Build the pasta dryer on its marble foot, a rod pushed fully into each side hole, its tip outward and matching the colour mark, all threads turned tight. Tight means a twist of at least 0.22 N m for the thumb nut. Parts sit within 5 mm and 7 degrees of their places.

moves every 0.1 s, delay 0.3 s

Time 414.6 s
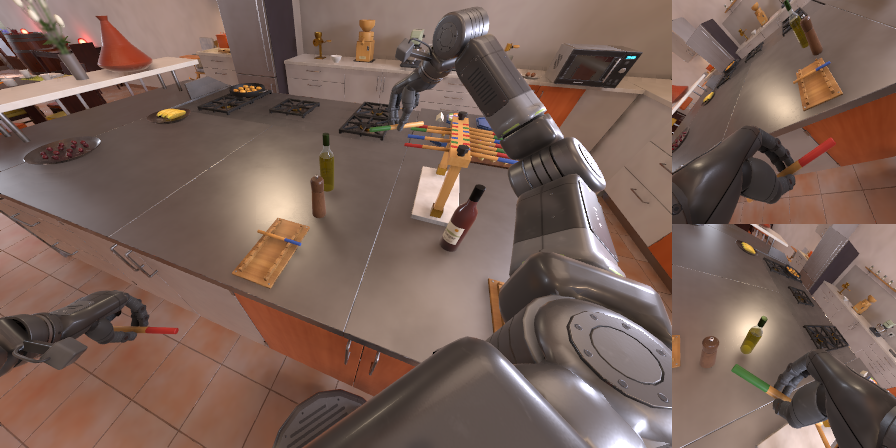C545 R543560408496600497468501595007t514535624i524557626m506558625r490543556l478542551e589551330 L399616290500600500497500400007t515464624i524442625m506442625r490457555l478458551e367550195 E472545

R543507547508524497500
R533520536508523497500 Lt501488495
R521537523508523497500e496514503
R511550511507520497500e509524497
R504552503505514498500
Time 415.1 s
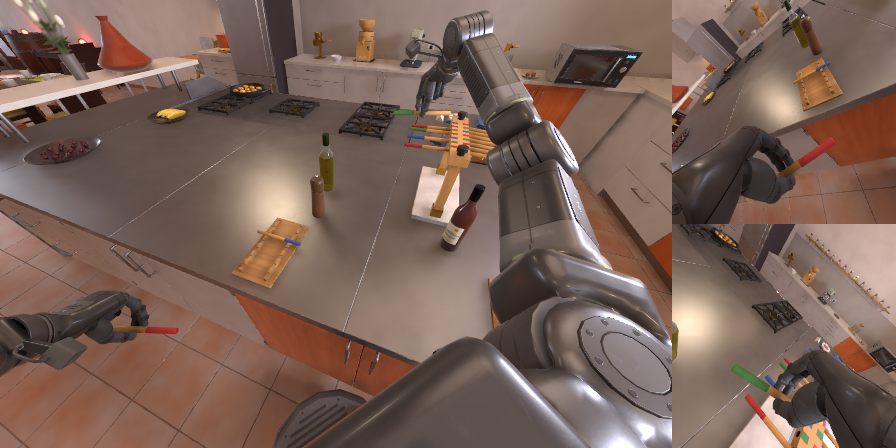C545 R566561433501600509509491599007t514535624i524557626m506558625r490543556l478542551e578547335 L398616290500600500497500400007t515464624i524442625m506442625r490457555l478458551e367550195 E472545

R501542499503508499500
R499527498502504499500
R499512498
R499504499
R499499499
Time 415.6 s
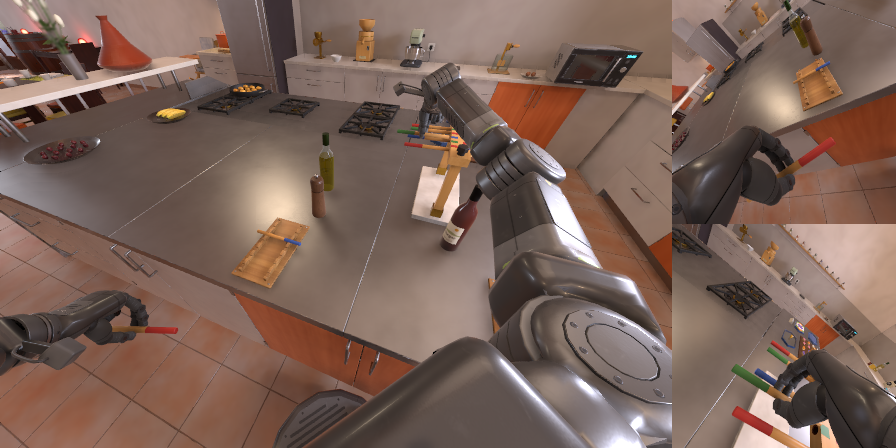C545 R572582440508598517537482591007t514535624i524557626m506558625r490543556l478542551e579556334 L398616290500600500497500400007t515464624i524442625m506442625r490457555l478458551e367550195 E472545

hold
hold
hold
hold
R499498498
